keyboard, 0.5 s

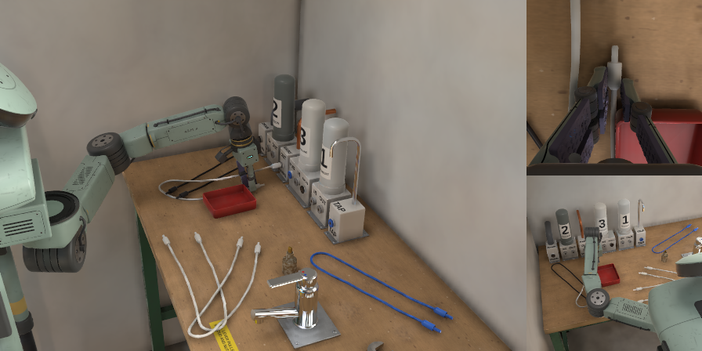R -32 928 1517, 15 99 8, 42 1 -91, 13. Base. Camera 949, 0 51 86, 100 -1 0

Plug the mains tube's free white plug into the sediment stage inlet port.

> d3 r74 s9 i4 l4 x13
